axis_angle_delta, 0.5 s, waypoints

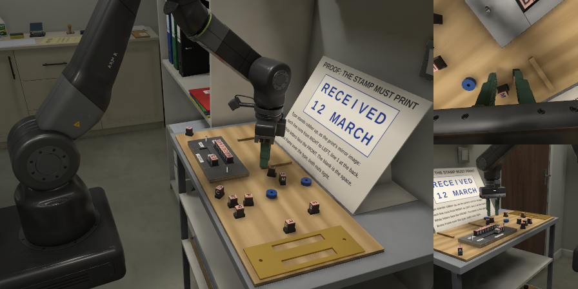R 570 -1 68, 0 0 -100, 62 79 0, 27. Base. Camera 108 -727 554, 36 81 -46, 91 -41 0

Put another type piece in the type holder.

position: 2.8 -3.8 -0.5; rotation: -0.01 -0.03 1.00 17.6
base: 0.0 0.0 0.0
